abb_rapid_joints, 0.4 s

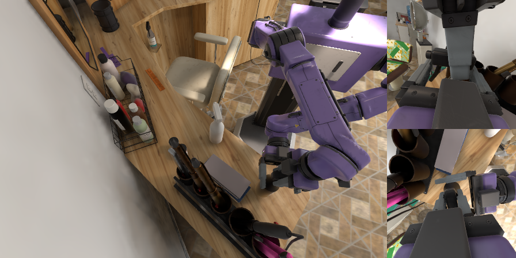R joints 127 -12 28 41 6 -111 144, 622 -77 211, 5 -26 -96, -99 -17 0, 29. L joints 115 -12 51 82 2 102 -86, 641 -63 185, 98 18 0, 18 -98 0, 90. Torso joints 740. Camera 833 -239 812, -42 -20 -89, -34 94 -5
T_ROB_R: MoveAbsJ [126.5,-12.4,28.0,40.9,6.0,-110.8,144.1], vmax, fine, tool0;
T_ROB_R: g_MoveTo 29.4;
T_ROB_L: MoveAbsJ [115.4,-12.0,51.1,82.2,2.2,102.0,-86.5], vmax, fine, tool0;
T_ROB_L: g_MoveTo 90.1;
Set_torso [740.5];

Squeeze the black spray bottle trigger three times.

T_ROB_R: MoveAbsJ [126.7,-12.3,28.1,41.0,6.1,-110.9,144.1], vmax, fine, tool0;
T_ROB_R: g_MoveTo 0.0;
T_ROB_L: MoveAbsJ [115.4,-12.0,51.0,82.3,2.1,102.2,-86.3], vmax, fine, tool0;
T_ROB_L: g_MoveTo 93.9;
